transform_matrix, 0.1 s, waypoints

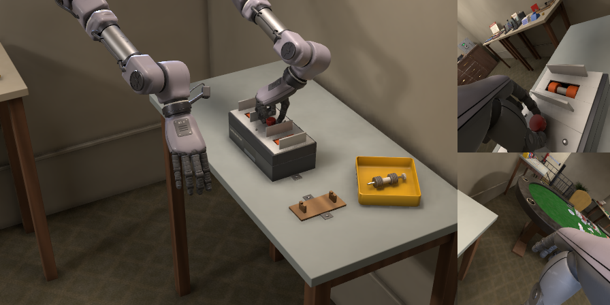R 621 44 167, 0 0 -100, 100 0 0, 96, tips 15 -12 123, 26 105 124, 5 106 125, -16 106 122, -40 102 103. L 379 336 104, 0 1 -100, 44 90 1, 13, tips 15 -28 124, 22 -66 125, 5 -45 63, -12 -42 56, -28 -40 51. Base. Camera 1942 -349 1124, -79 28 -55, 35 94 -2
right matrix: 0.000 1.000 0.000 0.621 1.000 0.000 0.000 0.044 0.000 0.000 -1.000 0.167; gripper: 0.096; thumb: 0.015 -0.012 0.123; index: 0.026 0.105 0.124; middle: 0.005 0.106 0.125; ring: -0.016 0.106 0.122; little: -0.040 0.102 0.103
left matrix: -0.897 0.443 0.002 0.379 0.443 0.897 0.008 0.336 0.002 0.008 -1.000 0.104; gripper: 0.013; thumb: 0.015 -0.028 0.124; index: 0.022 -0.066 0.125; middle: 0.005 -0.045 0.063; ring: -0.012 -0.042 0.056; little: -0.028 -0.040 0.051
base: 0.000 0.000 0.000

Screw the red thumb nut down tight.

left matrix: -0.992 0.127 -0.001 0.380 0.127 0.992 0.000 0.336 0.001 0.000 -1.000 0.104; thumb: 0.015 -0.027 0.124; index: 0.022 -0.065 0.125; ring: -0.012 -0.041 0.056; little: -0.027 -0.040 0.051
